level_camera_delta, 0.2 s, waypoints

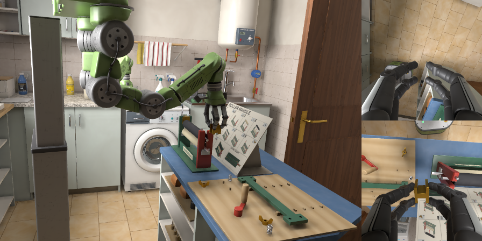R 163 286 1158, 12 99 4, -37 0 93, 23, tips 18 -19 145, 18 19 145, -18 19 145, -18 -19 145. L -334 327 1775, 0 100 0, 85 0 52, 16, tips 18 16 147, 18 -16 147, -18 -16 147, -18 16 147. Base. Camera 524, 1 23 97, 100 -6 0

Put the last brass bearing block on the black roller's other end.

R486462540501504500485t500526488i500464481m500464481r500536481 L500500500500500500500t500500500i500500500m500500500r500500500 B500500500
